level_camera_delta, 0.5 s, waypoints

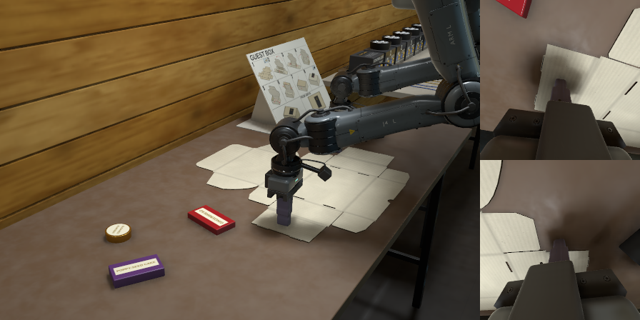R 313 598 1491, 0 100 0, 46 0 89, 0. L 107 596 1036, 0 100 0, 47 0 88, 0. Base. Camera 611, 0 39 92, 100 -1 0

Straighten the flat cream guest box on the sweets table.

R501485490500500500540 L498489507500503500501
